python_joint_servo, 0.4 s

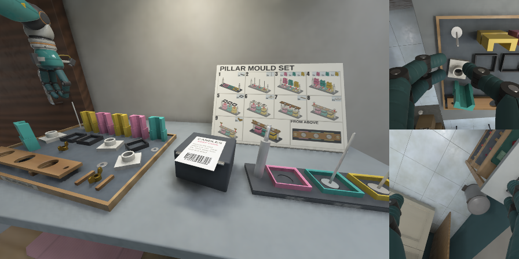R joints 98 99 -54 118 120 -107 -16, 331 -335 317, 0 0 -100, 42 91 0, 126, tips 0 -75 146, 12 74 147, -12 74 147. L joints 81 113 -99 56 -59 79 -113, 242 778 160, 0 1 -100, 37 -93 -1, 20, tips 0 19 145, 12 -18 147, -12 -18 147. Torso joints 471. Base. Head 40 22. Camera 179 60 220, 71 60 -37, 64 -76 0
right.servo_j([1.709, 1.730, -0.936, 2.062, 2.089, -1.869, -0.282])
right.gripper.move(0.126)
right.move_thumb(0.000, -0.075, 0.146)
right.move_index(0.012, 0.074, 0.147)
right.move_middle(-0.012, 0.074, 0.147)
left.servo_j([1.416, 1.980, -1.725, 0.969, -1.030, 1.383, -1.968])
left.gripper.move(0.020)
left.move_thumb(0.000, 0.019, 0.145)
left.move_index(0.012, -0.018, 0.147)
left.move_middle(-0.012, -0.018, 0.147)
torso.move(0.471)
base.move(0.000, 0.000, 0.000)
head.move(0.700, 0.382)

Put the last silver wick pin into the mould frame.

right.servo_j([1.710, 1.728, -0.936, 2.061, 2.088, -1.870, -0.281])
left.servo_j([1.407, 1.952, -1.731, 0.940, -1.016, 1.376, -1.973])
left.move_thumb(0.000, 0.019, 0.146)
